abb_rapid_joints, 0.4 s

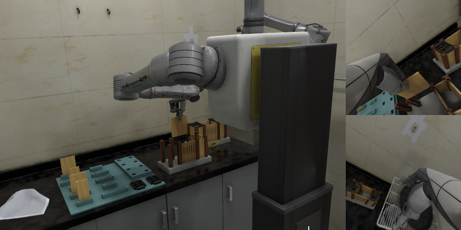R joints 58 88 -34 87 -99 77 -158, 634 -481 532, 0 0 -100, 99 -14 0, 104, tips 9 -10 133, 25 112 135, 7 113 135, -11 113 131. L joints 72 25 -84 104 33 -87 101, 636 -63 256, 5 1 -100, -100 -3 -5, 0, tips 17 -44 134, 18 -58 135, 7 -49 68, -11 -47 60. Torso joints 796. Base. Camera -608 692 647, 84 -48 -25, -51 -86 -5
T_ROB_R: MoveAbsJ [58.2,87.7,-33.7,86.5,-98.9,76.7,-157.7], vmax, fine, tool0;
T_ROB_R: g_MoveTo 103.7;
T_ROB_R: Set_thumb [8.8,-10.0,133.1];
T_ROB_R: Set_index [24.9,112.2,134.9];
T_ROB_R: Set_middle [6.5,112.7,135.3];
T_ROB_R: Set_ring [-11.4,113.1,131.3];
T_ROB_L: MoveAbsJ [72.4,24.8,-84.1,104.0,32.6,-86.5,100.9], vmax, fine, tool0;
T_ROB_L: g_MoveTo 0.0;
T_ROB_L: Set_thumb [17.5,-44.0,134.0];
T_ROB_L: Set_index [18.2,-57.7,135.2];
T_ROB_L: Set_middle [7.3,-48.7,68.1];
T_ROB_L: Set_ring [-11.0,-46.8,60.3];
Set_torso [795.9];
Set_base [0.0,0.0,0.0];

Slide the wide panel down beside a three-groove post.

T_ROB_L: MoveAbsJ [71.4,24.3,-84.8,103.0,31.5,-85.8,101.0], vmax, fine, tool0;
T_ROB_L: Set_thumb [20.3,-70.2,121.3];
T_ROB_L: Set_index [22.8,-31.3,121.5];
T_ROB_L: Set_ring [-11.0,-46.2,60.4];
Set_base [0.1,0.0,0.0];
